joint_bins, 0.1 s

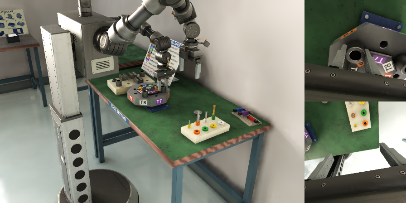R joints -19 137 10 128 -50 24 150, 384 -424 352, 0 0 -100, 0 -100 0, 110. L joints 88 -11 -114 76 -66 4 -92, 491 -49 101, 0 -1 -100, -100 -1 0, 39. Torso joints 816. Base. Camera -513 -1501 889, 48 75 -45, 84 -54 0

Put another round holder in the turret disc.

128 128 128 128 128 128 128 255 128 128 128 128 128 128 128 123 128 128 128 128
